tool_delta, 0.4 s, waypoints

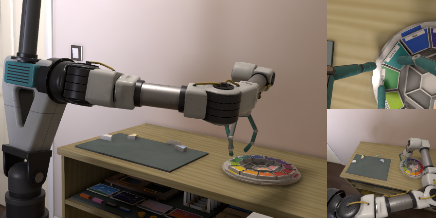R 282 434 1497, 1 98 21, 53 18 -83, 49, tips 0 -17 199, 33 19 200, -32 19 200. Base. Camera 494, 1 19 98, 100 -4 0

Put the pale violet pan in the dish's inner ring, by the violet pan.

R421380513497499440499t500500500i500500500m500501500 B500500500
